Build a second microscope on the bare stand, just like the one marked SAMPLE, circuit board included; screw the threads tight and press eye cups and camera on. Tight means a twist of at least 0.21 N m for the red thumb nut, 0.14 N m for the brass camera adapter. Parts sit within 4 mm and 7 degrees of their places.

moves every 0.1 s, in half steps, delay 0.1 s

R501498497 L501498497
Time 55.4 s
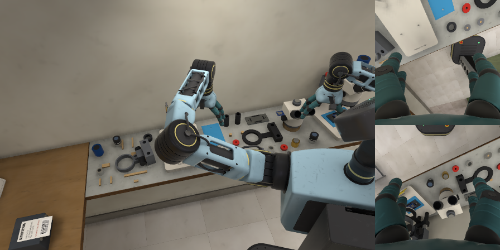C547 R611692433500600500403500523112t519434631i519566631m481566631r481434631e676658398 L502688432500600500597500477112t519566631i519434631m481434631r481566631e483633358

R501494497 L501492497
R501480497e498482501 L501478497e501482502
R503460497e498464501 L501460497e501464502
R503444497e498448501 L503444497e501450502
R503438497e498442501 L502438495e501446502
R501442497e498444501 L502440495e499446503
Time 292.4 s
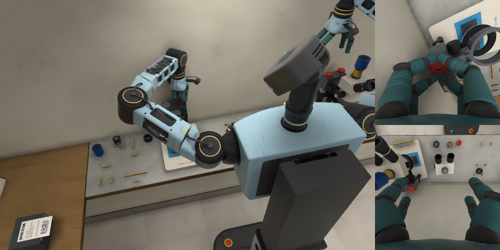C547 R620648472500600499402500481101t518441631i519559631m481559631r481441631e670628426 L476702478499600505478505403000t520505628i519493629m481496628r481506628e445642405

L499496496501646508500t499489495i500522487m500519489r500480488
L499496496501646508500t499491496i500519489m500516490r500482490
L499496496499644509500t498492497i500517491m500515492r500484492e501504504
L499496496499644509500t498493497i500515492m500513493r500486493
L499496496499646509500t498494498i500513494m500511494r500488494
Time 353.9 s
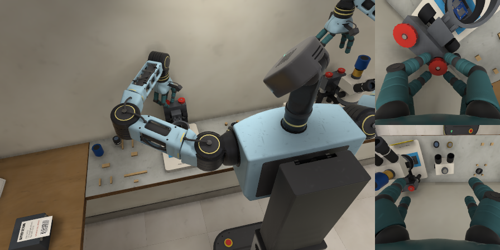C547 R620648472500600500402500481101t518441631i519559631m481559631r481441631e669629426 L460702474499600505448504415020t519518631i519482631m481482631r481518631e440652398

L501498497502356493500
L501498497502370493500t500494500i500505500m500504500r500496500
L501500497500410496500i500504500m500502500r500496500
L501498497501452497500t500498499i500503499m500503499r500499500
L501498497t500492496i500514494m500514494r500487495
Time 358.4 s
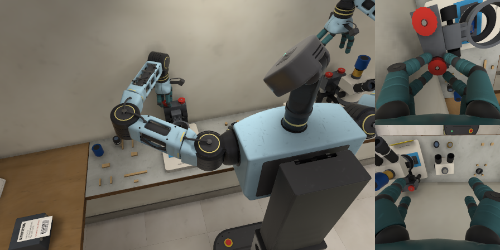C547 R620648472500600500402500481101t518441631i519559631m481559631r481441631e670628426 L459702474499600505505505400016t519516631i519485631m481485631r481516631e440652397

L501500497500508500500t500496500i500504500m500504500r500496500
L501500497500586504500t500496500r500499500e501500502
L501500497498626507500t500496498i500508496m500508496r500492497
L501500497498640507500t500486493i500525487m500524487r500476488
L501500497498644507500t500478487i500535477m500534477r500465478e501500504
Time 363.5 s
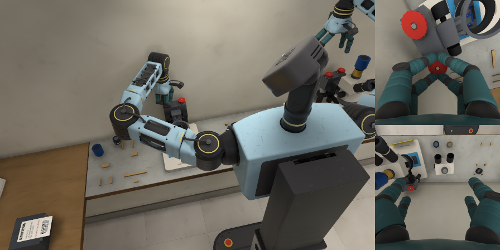C547 R620648472500600499402500481101t518441631i519559631m481559631r481441631e670628426 L459703474499600505465505406000t520506629i519492629m481494629r481507629e440652397

L502492495499644509500t499495498i500511495m500509495r500490495
L502494495499644509500t499497499i500509497m500507497r500492497
L502494495499644509500t499498500i500507498m500505498r500494498e503500508
L502494495499644509500t499499500i500505498m500503498r500496498
L502494495499644509500t499500500i500503499m500501499r500497499
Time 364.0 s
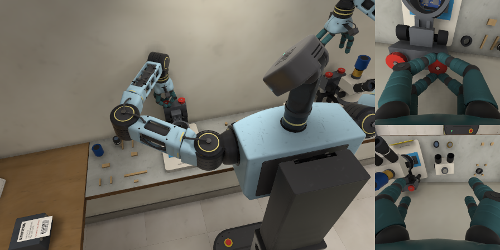C547 R620648472500600499402500481101t518441631i519559631m481559631r481441631e670628426 L459702474499600505402500480000t520507629i519492630m481494630r481508630e440653397

L502496495499644509500t499500500i500502499m500500499r500498499e502498506
L500496496499642509500t499501500i500502500r500498499
L501496497499642509500i500501500m500499500r500499499
L501496497498644507500t499501500
L501496497498644507500t499503501i500498500m500496501r500502500e501500502
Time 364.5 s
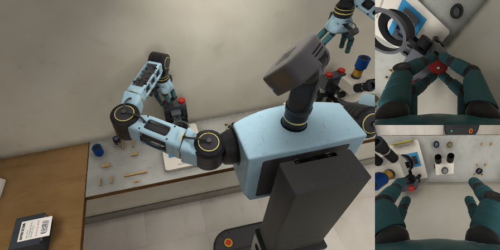C547 R620648472500600500402500481101t518441631i519559631m481559631r481441631e670628426 L460702474498600505430496572002t520509630i519491630m481493630r481509631e440653397

L501496497500618506500t499507501i500494500m500492501r500506500
L501496497501536502500t499508500i500492500m500490501r500508500
L501498497501452497500t499507500i500492500m500491501r500507500
L501500497502390495500t499505500m500494500r500504500e503494501
L501500497502366493500t500502500i500498500m500498500
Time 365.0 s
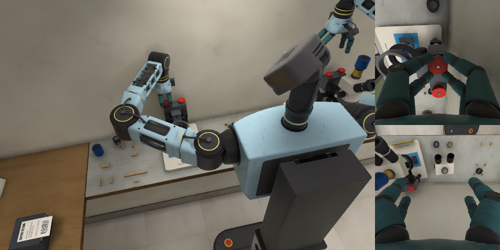C547 R620648472500600500402500481101t518441631i519559631m481559631r481441631e670628426 L460702474498600505485495599015t519516631i519485631m481485631r481516631e440653397

L499498498502358493500
L499496498502356493500t500499500
L501498497502356493500
L501500497504356492500e501496502
L501500497504356492500
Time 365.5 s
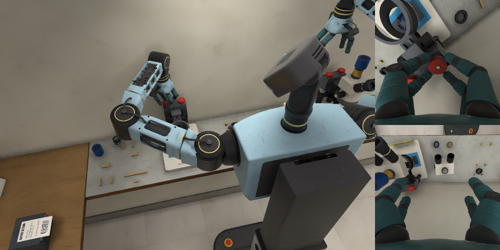C547 R620648472500600499402500481101t518441631i519559631m481559631r481441631e669628426 L460702474498600505412496547021t519518631i519481631m481482631r481518631e440653397

L501500497504356492500
L501500497501356491500
L501498497501356491500
L499498498502356493500e502498506
L499498498504358492500
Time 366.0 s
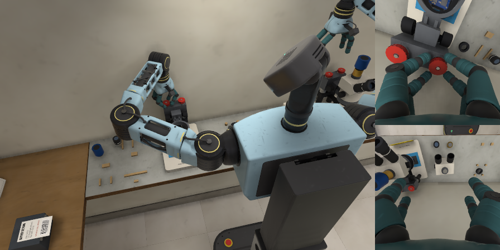C547 R620648472500600500402500481101t518441631i519559631m481559631r481441631e670628426 L460702474499600505419502442021t518518631i519482631m481482631r481518631e440653397

L499498498504358492500
L501500497504356492500t500496500i500504500m500504500r500495500e502492499
L501498497502356493500
L501498497502382495500t500496500i500504500m500504500r500495500
L499498498501464497500t500496500i500504500m500499500r500495500
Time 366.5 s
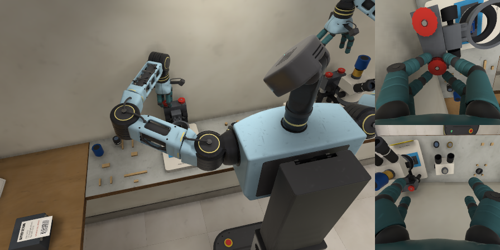C547 R620648472500600499402500481101t518441631i519559631m481559631r481441631e670628426 L460702474498600505506505400015t518515631i519484631m481484631r481515631e440652397

L501498497501548502500t500496500i500504500m500499500
L501498497498610505500t500499499i500502499m500504499r500497499
L501498497498636507500t500489495i500517492m500520492r500481491e501498502
L501500497496642508500t500480488i500531481m500535480r500467479
L501500497498644507500t500476485i500536474m500538473r500462471
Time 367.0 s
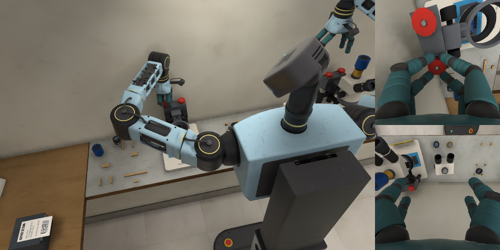C547 R620648472500600500402500481101t518441631i519559631m481559631r481441631e669629426 L460702474499600505485505401004t519510630i519490630m481487630r481511631e440652397

L500498496498644507500t500482489i500531478m500536475r500464474
L502496495498644507500t499488494i500526483m500525483r500469479
L502496495499644509500t498493497i500523485m500521486r500473482e501498504
L502498495499644509500t498495499i500521488m500517490r500476486
L502498495499644509500t498498500i500517491m500513493r500480489
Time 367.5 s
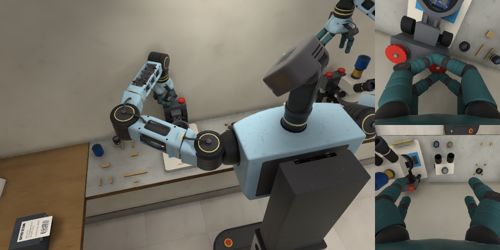C547 R620648472500600499402500481101t518441631i519559631m481559631r481441631e670628426 L460702474499600505408501460000t520498624i519494628m481497627r481507630e440653397

L500498496499644509500t498501501i500512494m500508496r500484492
L500500496499644509500t498504503i500507497m500503499r500488495
L501500497499644509500t498506503i500504498m500500501r500491496e502500506
L499500498499644509500t498507504i500503499m500498501r500494497
L499502498499644509500r500495498
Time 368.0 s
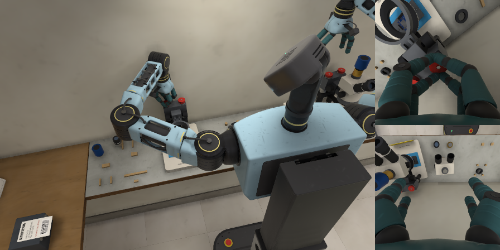C547 R620648472500600500402500481101t518441631i519559631m481559631r481441631e670628426 L460702474499600505417496556000t520500626i519492630m481497628r481509631e440653397

L499502498498644507500t498509504i500501499m500495501r500499498
L500502500498616507500t498514505i500495500m500489503r500505500e501500504
L500502500501536502500t498516504i500492500m500486503r500508500
L501502502501452497500t498517504m500486502r500509500
L501502504502390493500t499518504m500492501r500508500e503494501
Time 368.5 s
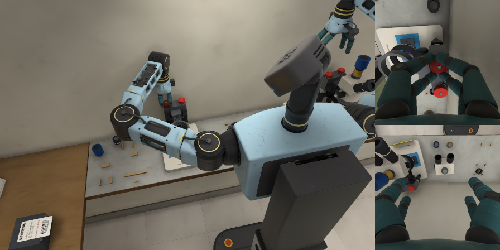C547 R620647472500600500402500481101t518441631i519559631m481559631r481441631e670628426 L460702473498600505488495599003t520505627i519486631m481489630r481512631e440653397

L501504502502364493500t498513503m500497501r500507501
L499498498504356492500t499503501r500502500
L500496494504356492500t500497500m500501500r500499500
L500496496504356492500t500495499
L501498497502356493500e501498504
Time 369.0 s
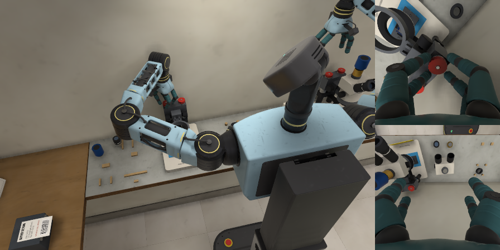C547 R620648472500600499402500481101t518441631i519559631m481559631r481441631e669629426 L460702474498600505417496555024t518522632i519482631m481481631r481520631e440653397

L502500499502356493500
L500500500502358493500
L501500497504358492500e501496502
L500498496504356492500
L500498496504356492500
